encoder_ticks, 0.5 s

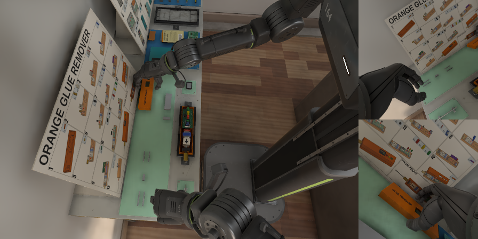R joints -1 14 -22 93 -11 -43 33, 491 -157 26, 19 0 -98, 98 0 19, 49, tips 12 9 104, 20 70 106, 5 70 105, -8 34 55, -18 33 50. L joints -11 54 -24 127 19 -53 55, 382 219 128, 0 -21 -98, -100 0 0, 15, tips 13 -26 104, 20 -53 105, 6 -53 106, -8 -34 55, -18 -33 50. Torso joints 921. Base. Camera 369 298 687, 1 -45 -89, -100 -6 2
2037,2210,1794,3104,1920,1556,2427,49,12,9,104,20,70,106,5,70,105,-8,34,55,-18,33,50,1921,2664,1770,3495,2260,1442,2672,15,13,-26,104,20,-53,105,6,-53,106,-8,-34,55,-18,-33,50,921,0,0,2048

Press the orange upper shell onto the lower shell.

2062,2227,1779,3121,2007,1440,2390,49,12,9,104,20,70,106,5,70,105,-8,34,55,-18,33,50,1921,2664,1769,3495,2260,1442,2672,15,12,-26,104,20,-54,106,6,-54,105,-8,-34,55,-17,-33,50,921,0,0,2048
